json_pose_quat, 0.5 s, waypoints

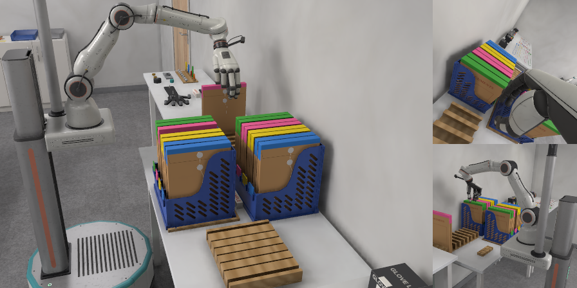R 695 -204 389, 2 -1 -100, -5 -100 1, 36, tips 21 38 177, 33 95 178, 9 96 178, -14 57 94, -31 55 84. Base. Camera 111 -1868 958, 27 87 -42, 96 -30 0
{"arm": {"position": [0.695, -0.204, 0.389], "rotation": [0.004, 1.000, -0.025, 0.012], "gripper": 0.036, "thumb": [0.021, 0.038, 0.177], "index": [0.033, 0.095, 0.178], "middle": [0.009, 0.096, 0.178], "ring": [-0.014, 0.057, 0.094], "little": [-0.031, 0.055, 0.084]}, "base": [0.000, 0.000, 0.000]}

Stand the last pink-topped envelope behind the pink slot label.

{"arm": {"position": [0.743, -0.009, 0.388], "rotation": [0.002, 0.999, -0.024, 0.031], "thumb": [0.022, 0.038, 0.177], "ring": [-0.014, 0.056, 0.094], "little": [-0.030, 0.055, 0.084]}}
